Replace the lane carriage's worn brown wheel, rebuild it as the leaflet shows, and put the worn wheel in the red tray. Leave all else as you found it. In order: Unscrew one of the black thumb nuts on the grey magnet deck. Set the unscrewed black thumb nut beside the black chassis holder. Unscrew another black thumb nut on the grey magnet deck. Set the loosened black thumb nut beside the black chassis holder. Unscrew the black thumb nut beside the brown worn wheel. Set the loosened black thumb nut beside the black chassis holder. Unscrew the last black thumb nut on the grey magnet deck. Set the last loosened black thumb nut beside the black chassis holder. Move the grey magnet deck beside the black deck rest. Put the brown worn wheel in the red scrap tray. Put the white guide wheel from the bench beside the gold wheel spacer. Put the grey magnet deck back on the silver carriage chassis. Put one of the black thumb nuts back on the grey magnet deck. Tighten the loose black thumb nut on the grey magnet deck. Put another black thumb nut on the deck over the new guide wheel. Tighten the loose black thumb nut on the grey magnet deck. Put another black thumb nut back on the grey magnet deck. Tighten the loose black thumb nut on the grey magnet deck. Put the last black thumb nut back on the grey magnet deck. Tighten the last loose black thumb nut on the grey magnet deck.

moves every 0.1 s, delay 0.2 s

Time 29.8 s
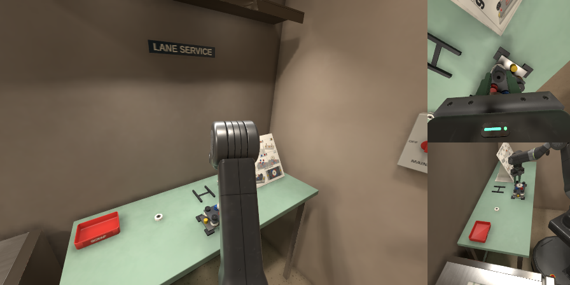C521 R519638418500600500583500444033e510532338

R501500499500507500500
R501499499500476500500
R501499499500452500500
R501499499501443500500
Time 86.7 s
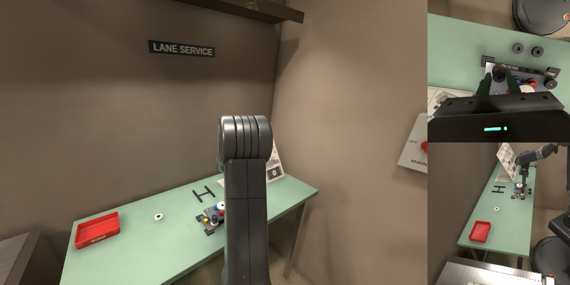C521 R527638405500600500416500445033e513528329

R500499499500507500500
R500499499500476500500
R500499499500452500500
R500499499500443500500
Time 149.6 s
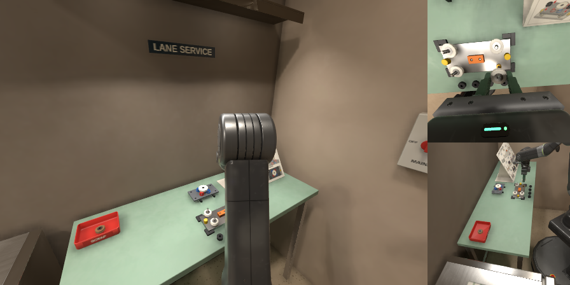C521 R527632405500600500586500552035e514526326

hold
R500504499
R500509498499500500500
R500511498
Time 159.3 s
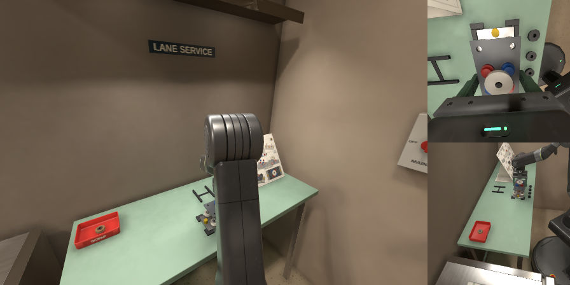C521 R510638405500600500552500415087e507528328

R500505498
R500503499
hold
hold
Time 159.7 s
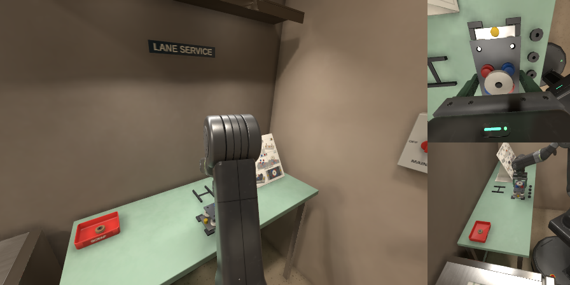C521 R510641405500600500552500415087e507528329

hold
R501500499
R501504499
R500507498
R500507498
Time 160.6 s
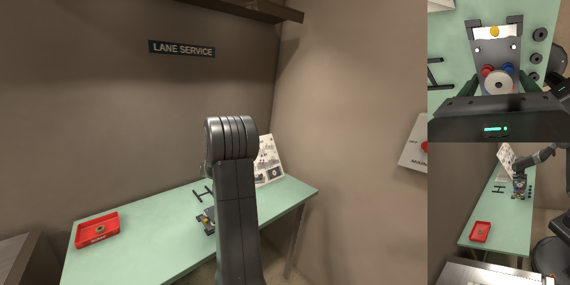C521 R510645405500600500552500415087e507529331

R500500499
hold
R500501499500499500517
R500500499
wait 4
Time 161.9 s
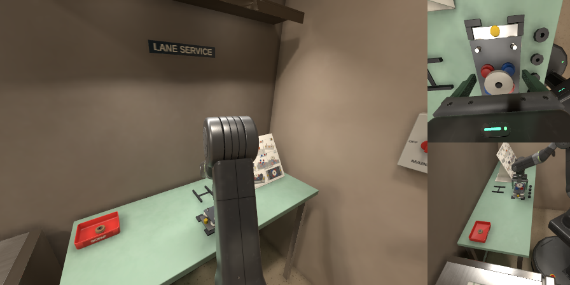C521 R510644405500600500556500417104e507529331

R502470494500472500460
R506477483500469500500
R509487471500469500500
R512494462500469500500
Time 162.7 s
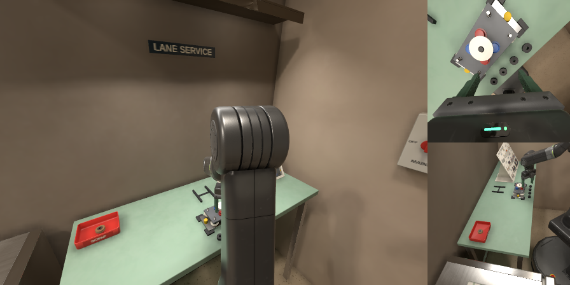C521 R515633385500600501599500489066e511521309

R502517495500482499500
R501511499500491499500
R500503500500497500500
hold
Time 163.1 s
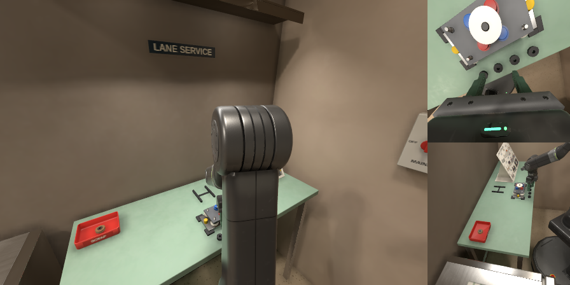C521 R516639382500600500598500517039e511521311

R500499499
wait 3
R500507499
R500515499
R500522500
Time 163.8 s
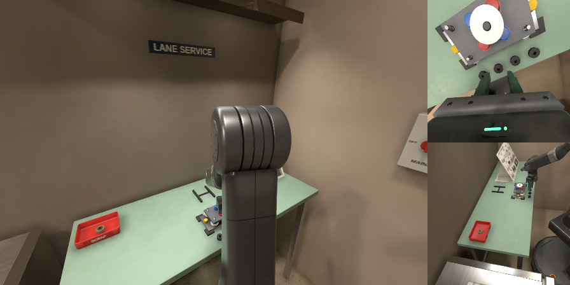C521 R516640382500600500598500518038e511522312

R500524500
R500519499
R500511499
R500504499
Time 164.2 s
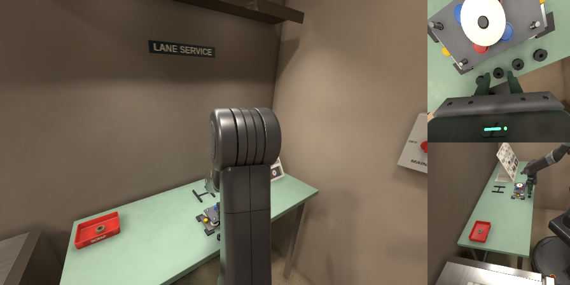C521 R516649382500600500598500518038e510524319

hold
hold
R500499500500500500462
hold
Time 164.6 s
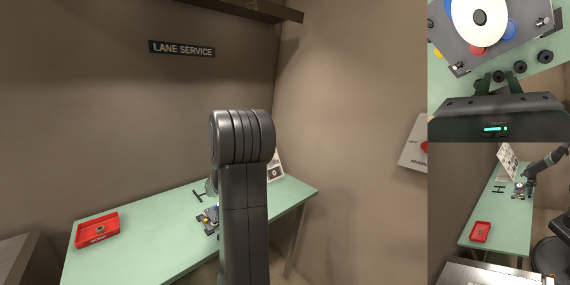C521 R516651382500600500598500518038e510524320

hold
hold
hold
hold
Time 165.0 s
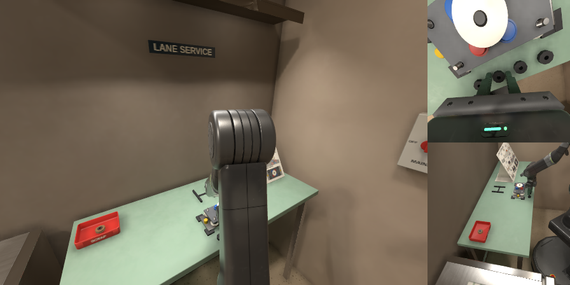C521 R516651382500600500598500518024e510524320

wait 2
R500491499500495500500
R500480499500488500500
R501468499500480500500
R500461500500475500500
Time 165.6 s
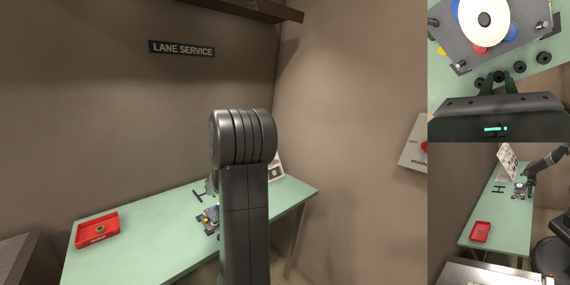C521 R516647382500600500596500526024e510523316

R495462503500473500500
R489469509500472500500
R478480520500472500500
R467490529500472500500
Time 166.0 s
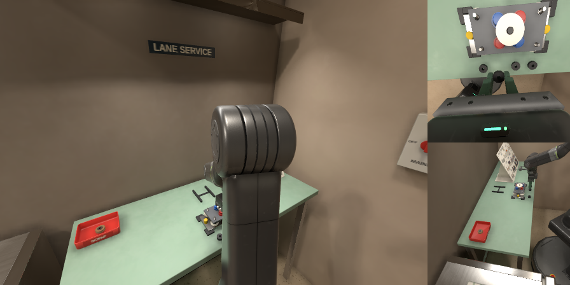C521 R514631384500600500578500562024e511520308

R462496533500473500500
R462497533500474500500
R469498527500478500500
R478498519500484501500
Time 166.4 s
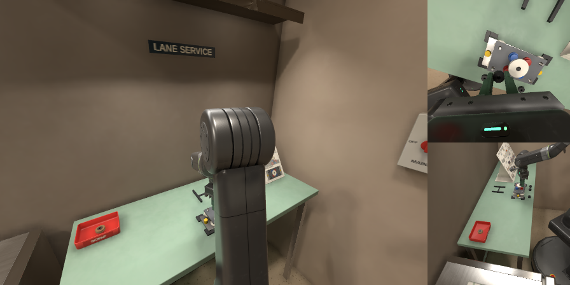C521 R499628398501600500546500589024e505524318

R489498509501492501500
R498499502
hold
hold
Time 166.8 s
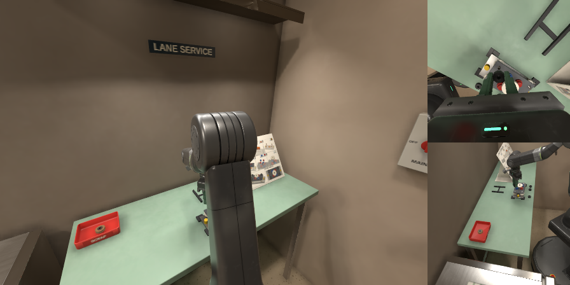C521 R493628403500600500533500595024e503526322

hold
R501504499500489500500
R501509500500476500500
R501514500500463500500
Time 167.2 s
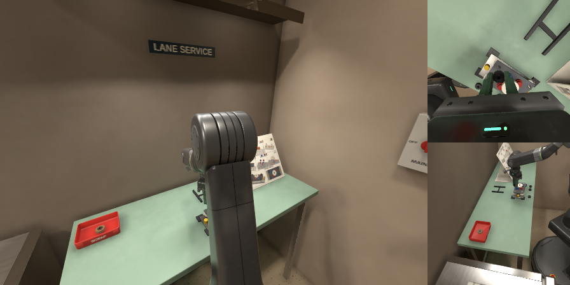C521 R493629403500600500526500596024e502526322

R501516499500453500500
R501514499500449500500
R501509499500448500500
R501506500501447500500
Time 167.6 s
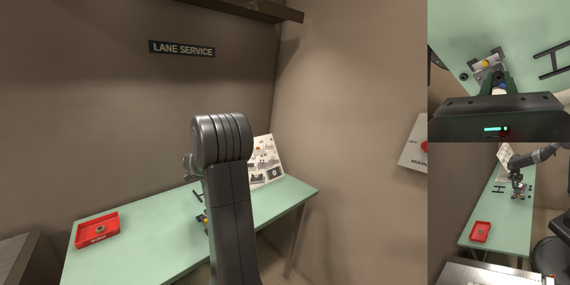C521 R493635403500600499462500592024e501527325

R500504499501447500500
R500503499500447500500
R501503499500449500500
R501502499500459500500
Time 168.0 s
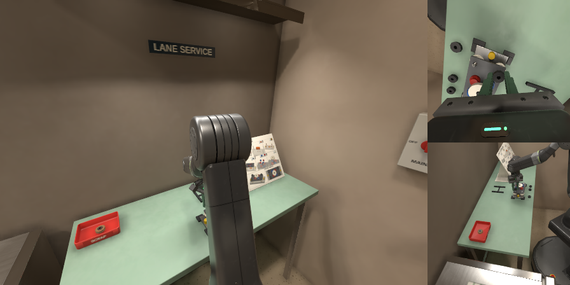C521 R493638403500600500407500537024e501528326

R501501499500470500500
R501500499500484500500
hold
hold
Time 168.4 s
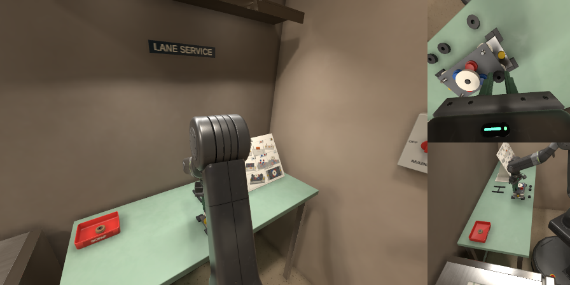C521 R493639403500600500400500491024e501528327

R501501499
R501503499500505500500
R501503499500525500500
R501501499500547500500
R501501499500557500500
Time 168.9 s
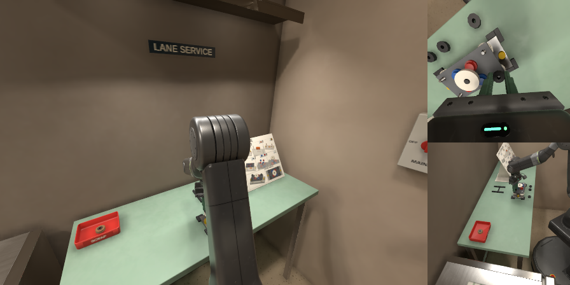C521 R493639403500600500400500499024e501528327

R501501499500559500500
R501501499500560500500
R501501499500560500500
R501501499500559500500
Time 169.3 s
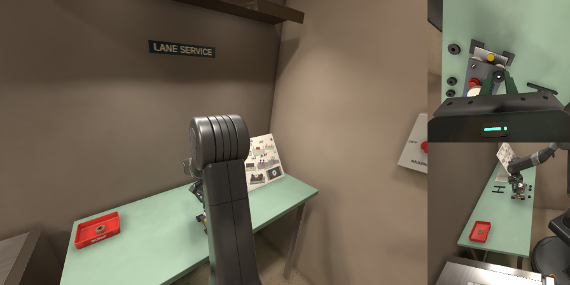C521 R493639403500600500433500574024e501528327

R501501499500559500500
R501501499500560500500
R501501499500560500500
R501501499500559500500
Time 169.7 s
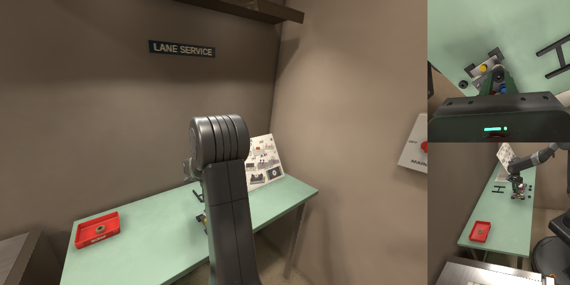C521 R493639403500600500515500599024e501528327

R501501500500559500500
R501501500500560501500
R501501500500560501500
R501501500500559500500
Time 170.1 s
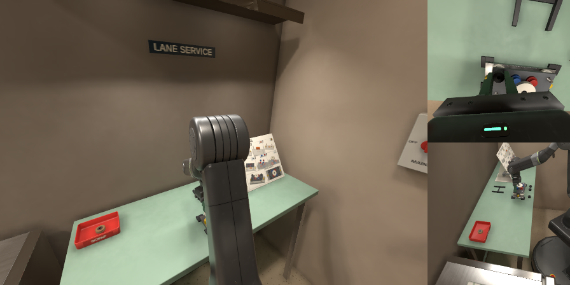C521 R493639403500600500587500550024e501528327

R501501500500559501500
R501501500500560501500
R501501500500560500500
R501501500500559500500
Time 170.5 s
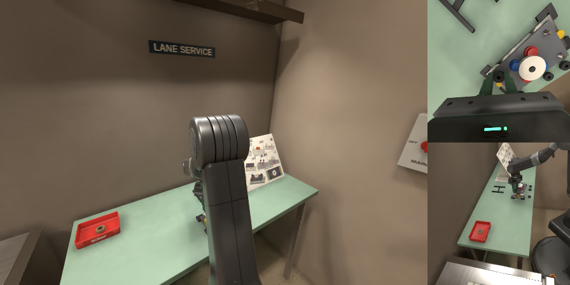C521 R493639403500600500593500464024e501528328

R501501500500559500500
R501501500500560500500
R501501499500560500500
R501501499500559500500
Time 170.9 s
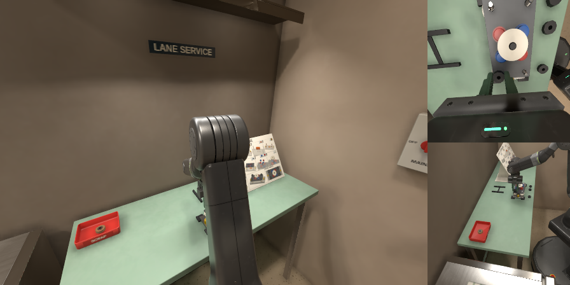C521 R493640403500600500530500405024e501528328

R501501499500559500500
R501501499500560500500
R501501499500555500510
R501501499500535500509
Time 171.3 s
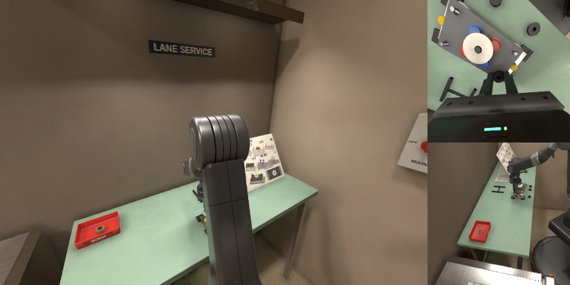C521 R493640403500600500445500417024e501528327

R501501499500514500500
R501501499500504500500
hold
R501499499
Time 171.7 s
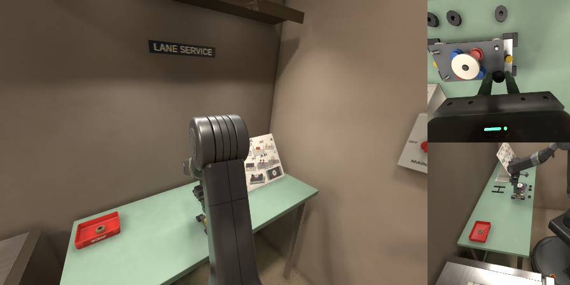C521 R493640403500600500415500447033e501528328

hold
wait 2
R500499499500475500500
R500499499500450500500
R500499499500442500500
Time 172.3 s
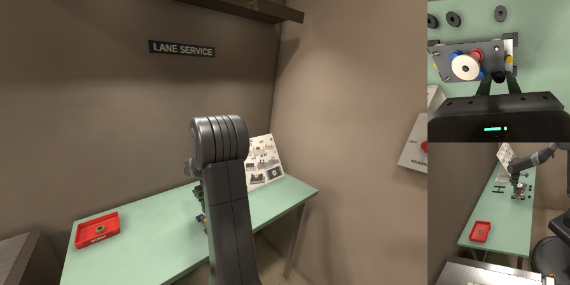C521 R493640403500600500417500444033e501528328

R501499499500441501500
R501499499500441501500
R501499500501441500500
R500499499501441500500
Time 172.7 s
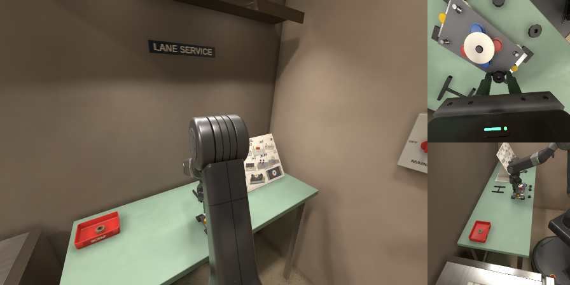C521 R493640403500600500491500400033e501528327

R500499499500441500500
R501499499500441500500
R501500499500441500500
R500500499500441500500
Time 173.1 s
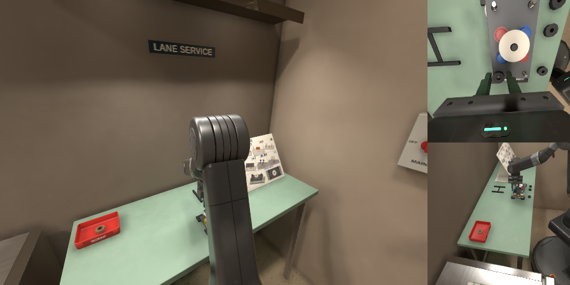C521 R493640403500600500572500430033e501528327

R500499499500441500500
R501499499501441500500
R501499499501441500500
R501499499500441499500
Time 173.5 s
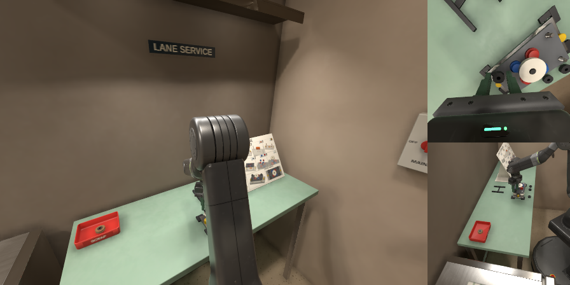C521 R493640403499600500599501513033e501528327

R500499500500441499500
R500499499500441500500
R500499499500441500500
R501499499500441500500
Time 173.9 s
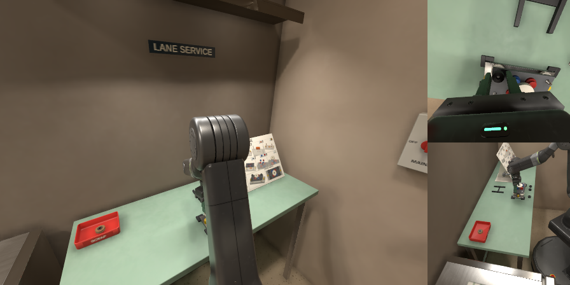C521 R493640403500600500552500585033e501528327

R501500499500441500500
R501499499501441500500
R500499499501441500500
R500499499500441500500
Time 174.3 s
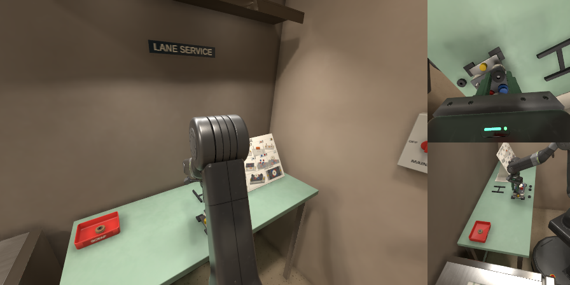C521 R493640403500600500466500594033e501528327

R500500499500441500467
R501499499500441500500
R501499499500445500500
R501499499500466500500
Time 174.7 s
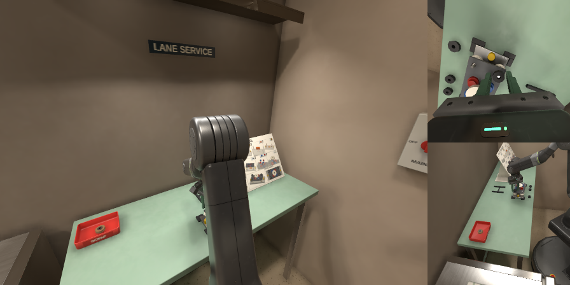C521 R493640403500600500405500532033e501528327

R501499499500493500500
R501499499500524500500
R501499499500548500500
R501499499500557500500
